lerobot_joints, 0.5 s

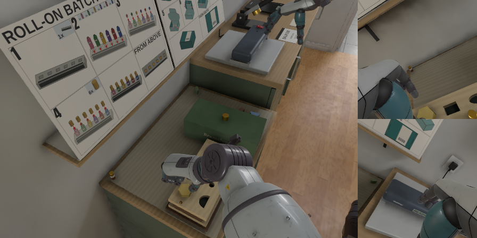R joints 93 74 -95 121 45 -56 63, 631 -346 284, 4 0 -100, 100 -2 4, 119, tips 21 -14 152, 30 130 154, 6 130 155. L joints 20 57 -25 114 24 -62 57, 608 387 118, 6 -5 -100, -97 -26 -4, 29, tips 21 -23 153, 22 -91 154, 9 -54 92. Torso joints 535. Camera 357 695 783, 45 -55 -70, -79 -62 -2
{"right_j1.pos": 93.4, "right_j2.pos": 74.3, "right_j3.pos": -94.6, "right_j4.pos": 121.0, "right_j5.pos": 44.8, "right_j6.pos": -55.9, "right_j7.pos": 62.9, "right_grip.pos": 100, "right_thumb_x.pos": 21.3, "right_thumb_y.pos": -13.6, "right_thumb_z.pos": 151.9, "right_index_x.pos": 29.9, "right_index_y.pos": 129.6, "right_index_z.pos": 153.6, "right_middle_x.pos": 5.8, "right_middle_y.pos": 130.3, "right_middle_z.pos": 154.5, "left_j1.pos": 20.5, "left_j2.pos": 57.0, "left_j3.pos": -24.7, "left_j4.pos": 113.6, "left_j5.pos": 23.6, "left_j6.pos": -61.9, "left_j7.pos": 56.7, "left_grip.pos": 24, "left_thumb_x.pos": 21.2, "left_thumb_y.pos": -22.9, "left_thumb_z.pos": 153.0, "left_index_x.pos": 22.0, "left_index_y.pos": -90.6, "left_index_z.pos": 154.5, "left_middle_x.pos": 8.7, "left_middle_y.pos": -54.1, "left_middle_z.pos": 92.5, "t1.pos": 535.3}

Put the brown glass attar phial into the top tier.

{"right_j1.pos": 93.5, "right_j2.pos": 74.4, "right_j3.pos": -94.5, "right_j4.pos": 121.1, "right_j5.pos": 44.8, "right_j6.pos": -56.0, "right_j7.pos": 62.9, "right_grip.pos": 100, "right_thumb_x.pos": 21.2, "right_thumb_y.pos": -13.5, "right_thumb_z.pos": 151.9, "right_index_x.pos": 30.0, "right_index_y.pos": 129.5, "right_index_z.pos": 153.6, "right_middle_x.pos": 5.7, "right_middle_y.pos": 130.2, "right_middle_z.pos": 154.5, "left_j1.pos": 28.1, "left_j2.pos": 48.8, "left_j3.pos": -20.4, "left_j4.pos": 99.5, "left_j5.pos": 25.9, "left_j6.pos": -58.6, "left_j7.pos": 64.4, "left_grip.pos": 22, "left_thumb_x.pos": 21.1, "left_thumb_y.pos": -25.0, "left_thumb_z.pos": 153.0, "left_index_x.pos": 22.1, "left_index_y.pos": -90.8, "left_index_z.pos": 154.5, "left_middle_x.pos": 8.7, "left_middle_y.pos": -54.2, "left_middle_z.pos": 93.1, "t1.pos": 534.6}
